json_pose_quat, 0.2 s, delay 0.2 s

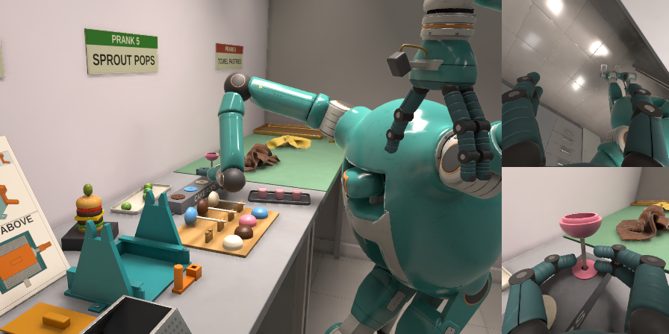R 398 -498 913, -1 -99 -12, -100 1 -1, 22, tips 0 -20 130, 12 19 131, -12 19 131. L 345 398 1166, 0 0 -100, 0 -100 0, 126, tips 0 75 145, 12 -74 147, -12 -74 147. Base. Camera 758 812 1283, -35 -90 -26, -94 35 3
{"right": {"position": [0.398, -0.498, 0.913], "rotation": [0.469, 0.523, -0.535, 0.470], "gripper": 0.022, "thumb": [0.000, -0.020, 0.130], "index": [0.012, 0.019, 0.131], "middle": [-0.012, 0.019, 0.131]}, "left": {"position": [0.345, 0.398, 1.166], "rotation": [0.000, -1.000, 0.000, 0.000], "gripper": 0.126, "thumb": [0.000, 0.075, 0.145], "index": [0.012, -0.074, 0.147], "middle": [-0.012, -0.074, 0.147]}, "base": [0.000, 0.000, 0.000]}

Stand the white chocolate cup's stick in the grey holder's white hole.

{"right": {"position": [0.399, -0.459, 0.926], "rotation": [0.460, 0.540, -0.534, 0.460], "thumb": [0.000, -0.021, 0.130]}}
